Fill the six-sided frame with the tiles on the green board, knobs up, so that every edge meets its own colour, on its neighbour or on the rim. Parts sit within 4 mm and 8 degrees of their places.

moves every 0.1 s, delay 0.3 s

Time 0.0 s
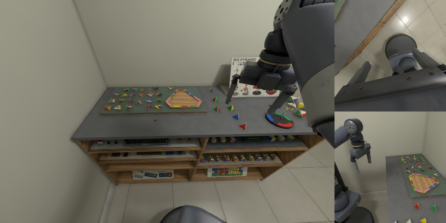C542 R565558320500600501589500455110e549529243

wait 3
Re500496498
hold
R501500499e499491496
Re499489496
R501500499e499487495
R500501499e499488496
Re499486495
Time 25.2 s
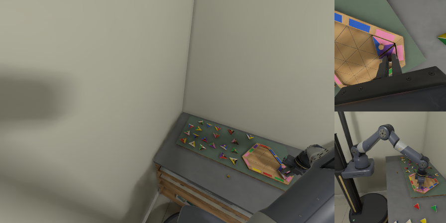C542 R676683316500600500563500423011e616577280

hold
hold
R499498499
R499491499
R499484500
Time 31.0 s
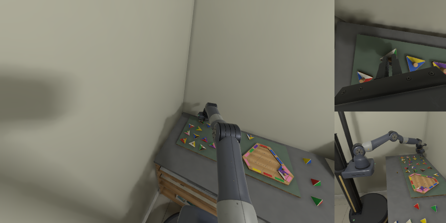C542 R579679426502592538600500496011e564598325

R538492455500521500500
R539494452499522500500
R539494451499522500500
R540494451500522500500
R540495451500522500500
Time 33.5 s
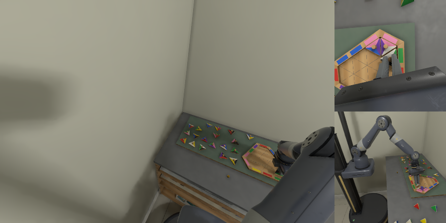C542 R669678317536593490474499403011e602564284

hold
hold
R499499500
hold
R499499500
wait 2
R500505500
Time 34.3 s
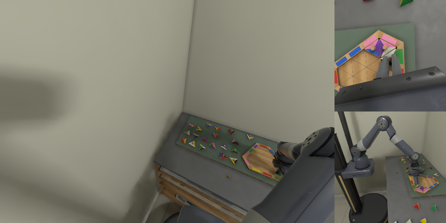C542 R669679316537592490474500404011e602564284

R500511500
R501511498500499500500
R502507497
R501504497
R500502498500500500513
hold
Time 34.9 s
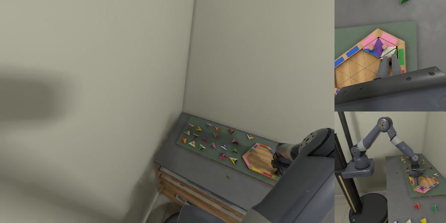C542 R669682316537592490474500403011e604566285

hold
hold
R499497500
R499490500
R499484500
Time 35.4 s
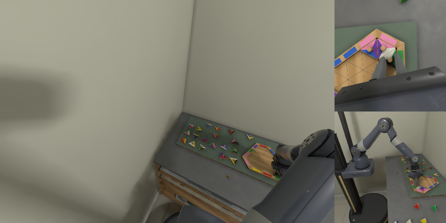C542 R670684316537592490474500403024e605567285

R495486503501498501500
R488490508501495503500
R479493516501491504500
R470495523501488505500
R460496530501485507500
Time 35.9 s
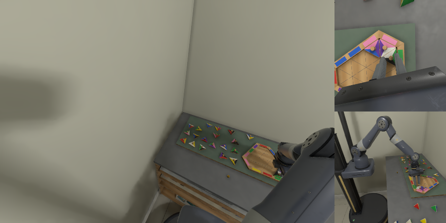C542 R669679317537593491476500403024e603564284

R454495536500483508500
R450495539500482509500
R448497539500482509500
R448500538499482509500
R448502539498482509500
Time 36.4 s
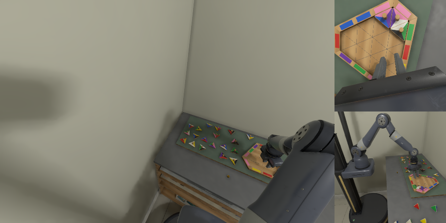C542 R649676333526597500503500400024e592559289

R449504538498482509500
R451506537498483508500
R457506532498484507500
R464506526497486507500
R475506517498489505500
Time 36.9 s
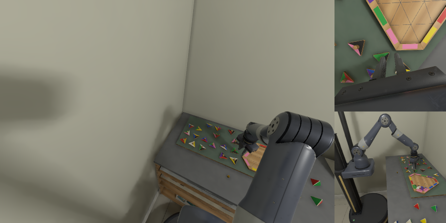C542 R621677354510599503536500407024e583563300

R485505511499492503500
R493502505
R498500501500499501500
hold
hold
